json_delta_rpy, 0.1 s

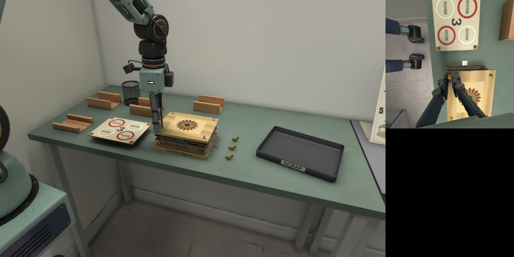R 468 -65 90, 0 0 -100, 94 33 0, 10. Base. Camera -114 -443 478, 79 35 -51, 41 -91 1

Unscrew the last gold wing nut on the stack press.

{"arm": {"position": {"x": 0.2, "y": -0.7, "z": -0.2}, "rotation": {"roll": 0.0, "pitch": 0.0, "yaw": 11.9}, "grip": 0.00}}
